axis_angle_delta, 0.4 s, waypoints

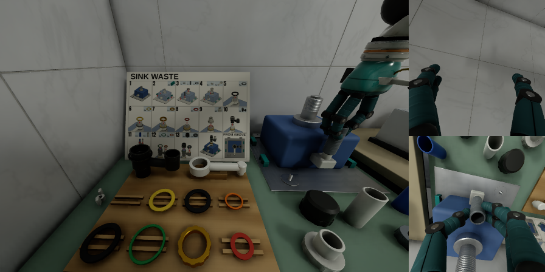R 298 -464 137, 4 0 -100, 24 97 1, 17, tips 0 -18 145, 12 16 147, -12 16 146. L 357 34 901, 91 40 -10, 0 -23 -97, 126, tips 0 75 145, 12 -74 147, -12 -74 147. Base. Head -27 29. Camera 186 -42 282, 78 -40 -48, -46 -89 0

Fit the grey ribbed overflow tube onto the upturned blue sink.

right position: 0.0 0.0 -1.0; rotation: -0.67 -0.32 -0.67 0.1; gripper: 0.3; thumb: 0.0 1.3 -0.5; index: 0.0 -1.2 -0.4; middle: 0.0 -0.8 -0.3
left position: 0.0 0.0 0.0
base: 0.0 0.0 0.0
